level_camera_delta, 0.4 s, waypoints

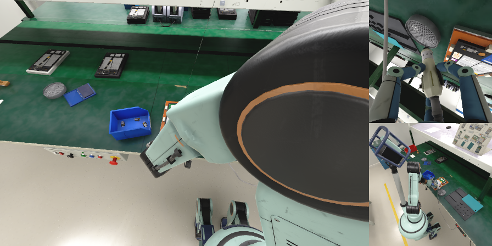R 48 529 297, 45 59 66, -85 7 52, 30, tips 0 -20 145, 20 11 144, -23 12 145. Base. Head 5 58. Camera 636, 0 85 53, 100 0 0

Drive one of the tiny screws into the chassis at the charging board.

R513475505504516526485t498530481i471482482m541475460 B500500500
